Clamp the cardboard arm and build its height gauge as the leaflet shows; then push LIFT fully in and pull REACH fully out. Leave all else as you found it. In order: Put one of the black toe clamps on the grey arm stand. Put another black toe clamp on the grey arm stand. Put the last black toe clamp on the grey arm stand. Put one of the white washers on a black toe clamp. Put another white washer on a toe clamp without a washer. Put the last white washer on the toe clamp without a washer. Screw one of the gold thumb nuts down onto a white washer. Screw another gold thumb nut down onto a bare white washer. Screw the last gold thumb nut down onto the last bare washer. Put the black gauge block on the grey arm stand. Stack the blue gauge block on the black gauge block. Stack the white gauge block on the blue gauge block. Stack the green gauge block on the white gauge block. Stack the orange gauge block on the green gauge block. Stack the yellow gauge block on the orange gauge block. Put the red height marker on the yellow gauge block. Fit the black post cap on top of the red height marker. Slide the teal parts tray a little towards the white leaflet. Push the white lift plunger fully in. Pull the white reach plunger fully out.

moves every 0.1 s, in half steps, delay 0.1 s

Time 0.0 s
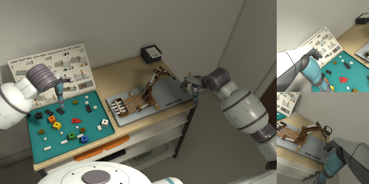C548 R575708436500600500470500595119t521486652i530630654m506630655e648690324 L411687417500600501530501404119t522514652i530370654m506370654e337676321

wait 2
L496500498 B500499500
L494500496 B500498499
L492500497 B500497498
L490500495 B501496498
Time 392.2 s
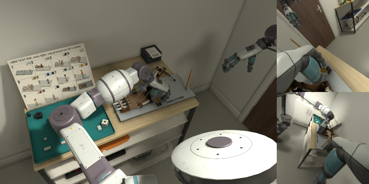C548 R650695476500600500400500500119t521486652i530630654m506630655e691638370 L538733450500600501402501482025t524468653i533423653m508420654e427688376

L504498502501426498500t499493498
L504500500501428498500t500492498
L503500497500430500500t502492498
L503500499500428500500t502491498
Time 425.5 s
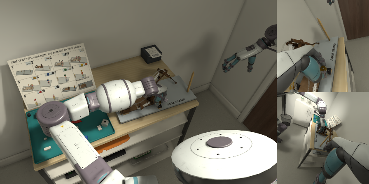C548 R650695476500600500400500500119t521486652i530630654m506630655e691638370 L537733445501600501449502414017t523460652i533421654m509423653e419675371

L503500508499510502500
L503500508500520500500
L502500505500530500500t498476491i498514495m499508497e495496496
L500500504500534500500
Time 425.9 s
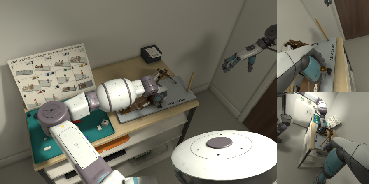C548 R650695475500600500400500500119t521486652i530630654m506630655e691638371 L538733446500600501442501418017t523462652i533423654m509425652e420675371

L501500503501534498500m500505498
L503498503501536498500
L503498503500536500500
L504500502500536500500e508504508
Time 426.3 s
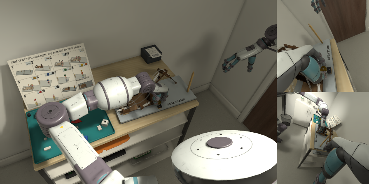C548 R650695475500600500400500500119t521486652i530630654m506630655e691638371 L537733446501600501424501436015t524461652i533423653m508427652e419676370

L504498502501536498500
L504498502501536498500t494476492m500503499
L506498500500536500500
L506498500500536500500
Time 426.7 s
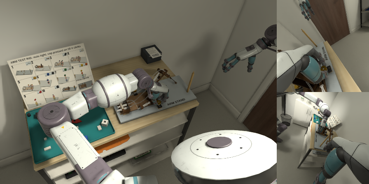C548 R650695476500600500400500500119t521486652i530630654m506630655e691638371 L537733446501600501410502457015t527461652i533423654m508428651e420678371

L506500500498534499500t492476491i498515495m501502499e514510512
L504500500498524499500
Lt491476491m501501499
hold
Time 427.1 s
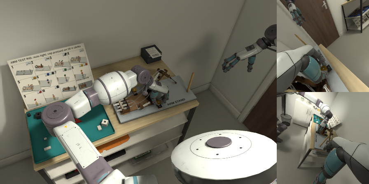C548 R650695476500600500400500500119t521486652i530630654m506630655e691638371 L537733447501600501403501477015t527461652i533423654m508429651e422680373

hold
Lt494488496i499508498m500501500
Lt501500500i500501500m500501500
Lt500501500i500499500m500499500
hold
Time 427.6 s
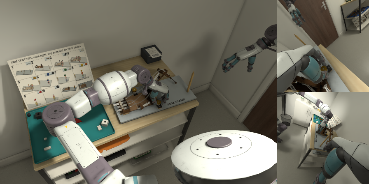C548 R650695476500600500400500500119t521486652i530630654m506630655e691638370 L538733447501600501403501478016t528462653i534422654m508429651e423680374

Lt498500500i500499500m500497500
Li500499500
Lt498504500i500495500m500493501
Lt495505500i500495500m501489502
L503500499t494505500m501487503
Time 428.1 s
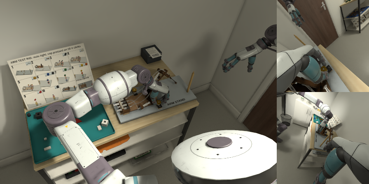C548 R650695476500600500400500500119t521486652i530630654m506630655e691638370 L538733446501600501402501479022t527465653i533420654m508425652e423680374

Lm501493502
Lt498501500m500498501
Lt499500500
Lm500501500
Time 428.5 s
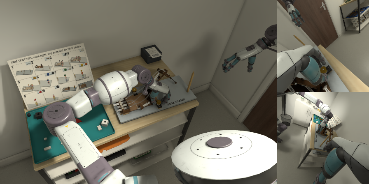C548 R650695476500600500400500500119t521486652i530630654m506630655e691638370 L538733446501600501402501479033t522469653i534416654m509415654e423680374

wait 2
L500500500502478501500
L500498500502458501500
L499498497502450501500
L499500497500450500500e486472488
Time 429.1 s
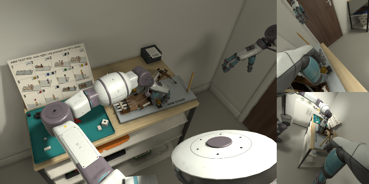C548 R650695476500600500400500500119t521486652i530630654m506630655e691638371 L538733447501600501407501464033t521469653i534416654m509415654e421678372

L500500500500450500500
L500500500500450500500
L500500500500450500500
L498500499502450501500t500499500m500501500
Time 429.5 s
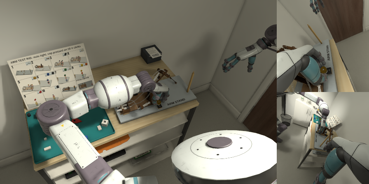C548 R650695476500600500400500500119t521486652i530630654m506630655e691638370 L538733446500600500427501432033t521469653i534416654m509415654e419673371

L498500499502450501500t500496500i500503500m500504500e510492508
L500500500500454500500
L502500501502470501500t500496500m500504500
Lt500501500i500498500m500499500
